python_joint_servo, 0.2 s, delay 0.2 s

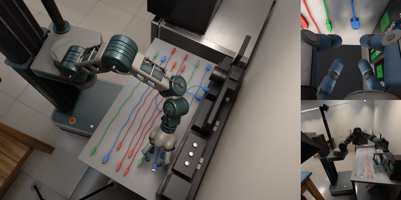R joints 38 -35 43 87 52 41 12, 590 -338 99, -9 -59 -80, 62 -66 42, 49, tips 0 -34 158, 34 0 158, 0 34 158, -34 0 158. Torso joints 564. Base. Camera 588 -470 1035, -9 37 -93, 96 27 2
arm.servo_j([0.657, -0.605, 0.744, 1.517, 0.911, 0.711, 0.203])
arm.gripper.move(0.049)
arm.move_thumb(0.000, -0.034, 0.158)
arm.move_index(0.034, 0.000, 0.158)
arm.move_middle(0.000, 0.034, 0.158)
arm.move_ring(-0.034, 0.000, 0.158)
torso.move(0.564)
base.move(0.000, 0.000, 0.000)

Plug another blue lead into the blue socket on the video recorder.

arm.servo_j([0.674, -0.683, 0.843, 1.644, 0.964, 0.410, 0.264])
